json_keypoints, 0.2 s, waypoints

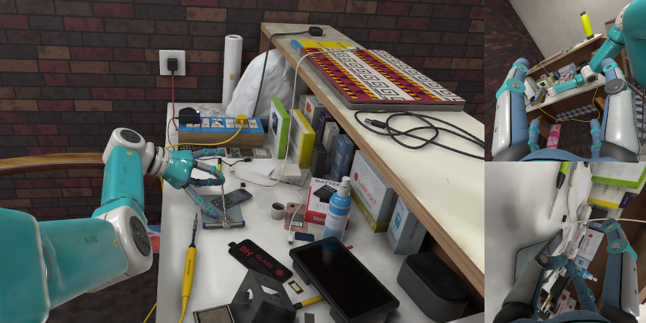R 583 -524 50, 8 -90 -42, -48 -40 78, 0, tips 0 -3 120, 75 0 122, 0 7 122, -81 0 119. L 335 63 347, 8 -99 -7, -95 -10 31, 126, tips 0 73 123, 73 0 123, 0 -73 123, -73 0 123. Camera -131 -443 528, 85 -16 -51, -14 -99 7
{"right": {"points": [574.0, -415.6, 101.0, 588.1, -520.0, 42.6, 578.5, -528.1, 58.2], "thumb": [0.0, -3.4, 120.1], "index": [75.1, 0.0, 121.8], "middle": [0.0, 7.2, 122.4], "ring": [-81.4, 0.0, 119.0]}, "left": {"points": [325.5, 182.7, 354.6, 266.2, 56.2, 368.9, 404.5, 70.6, 324.2], "thumb": [0.0, 72.7, 123.1], "index": [72.8, 0.0, 123.1], "middle": [0.0, -72.8, 123.1], "ring": [-72.8, 0.0, 123.1]}}

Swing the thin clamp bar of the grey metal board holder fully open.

{"right": {"points": [562.4, -418.4, 90.6, 587.1, -521.5, 33.6, 575.0, -530.0, 47.2], "thumb": [0.0, 18.3, 101.9], "index": [75.2, 0.0, 121.7], "middle": [0.0, -26.2, 89.6], "ring": [-75.7, 0.0, 122.0]}, "left": {"points": [329.0, 180.5, 354.8, 269.6, 53.9, 368.3, 408.2, 68.5, 324.5]}}
